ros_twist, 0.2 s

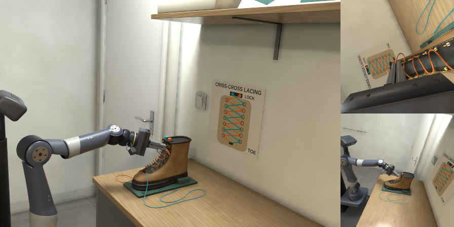R 560 -30 192, 89 -40 -23, -20 13 -97, 2. Base. Camera -205 -1167 642, 56 80 -21, 83 -56 6

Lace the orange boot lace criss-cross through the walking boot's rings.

twist: {linear: {x: 0.030, y: 0.002, z: 0.005}, angular: {x: 0.04, y: -0.06, z: -0.28}}
gripper: {position: 0.000}
cmd_vel: {linear: {x: 0.000, y: 0.000}, angular: {z: 0.00}}
